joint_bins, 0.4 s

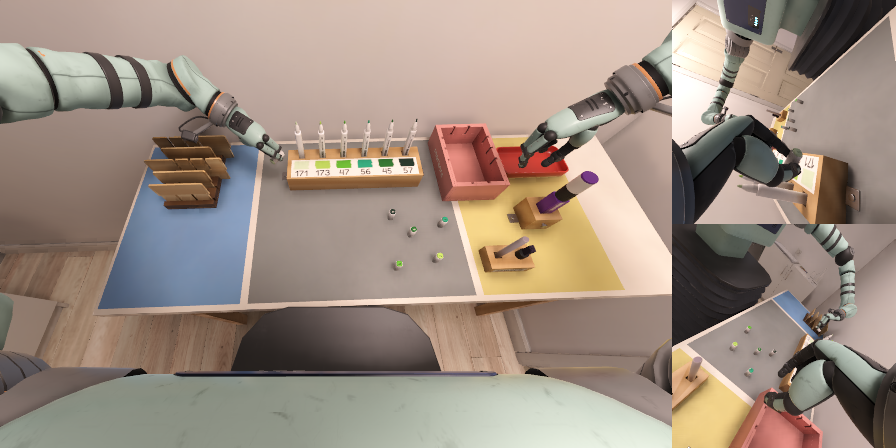R joints 70 96 -67 103 -69 85 81, 406 -340 209, -6 -3 -100, -1 100 -3, 14, tips 13 20 104, 13 58 105, 5 36 62. L joints 91 54 -108 74 -27 74 24, 503 133 111, 9 -43 -90, 59 75 -30, 3, tips 13 -27 104, 13 -50 106, 6 -37 56. Torso joints 248. Base. Head 0 57. Camera 123 -1 552, 43 0 -90, 0 -100 0

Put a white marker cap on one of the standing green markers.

128 128 128 128 128 128 128 47 128 128 128 128 128 128 128 128 128 115 142 138 128 155 142 140 0 128 128 128 128 127 128 128 128 128 128 128 128 128 128 128
